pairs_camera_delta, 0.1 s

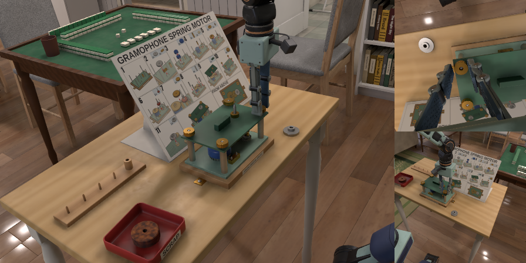R 158 -71 1001, 10 84 53, -52 50 -70, 32. Camera 611, -10 -84 -53

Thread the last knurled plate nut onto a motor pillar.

position x=+0 y=+0 z=+0 rotation rx=-0.6 ry=-9.0 rz=-6.3 grip=+6
